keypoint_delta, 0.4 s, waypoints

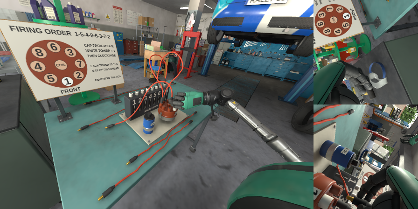R 109 261 455, -67 29 68, -71 2 -71, 8, tips 14 34 124, 24 56 125, 6 58 126, -10 43 56, -22 42 51. L -505 91 52, -77 64 -3, -17 -25 -95, 24, tips 15 -27 124, 24 -66 125, 7 -66 125, -10 -40 66, -21 -39 60. Base. Head -30 22. Camera 1236, 6 54 84, 99 -11 0

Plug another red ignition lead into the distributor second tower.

R502511502491505490502502502t500517494i498493497m500490495r500500500l500500500 L500500499500501506499499498t500500500i500501500r500500500l500500500 B500500500 E501500
